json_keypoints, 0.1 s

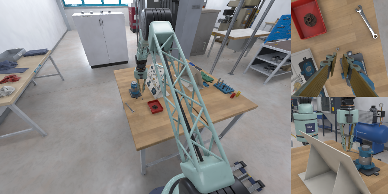R 958 -94 122, 1 0 -100, 42 91 0, 22. Camera 59 182 858, 70 -25 -66, -34 -94 0
{"arm": {"points": [957.3, -94.4, 242.2, 949.6, -113.1, 122.1, 967.2, -75.5, 122.3]}}

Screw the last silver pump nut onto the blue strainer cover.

{"arm": {"points": [945.3, -98.8, 194.2, 939.8, -118.3, 74.1, 950.9, -78.3, 74.3]}}
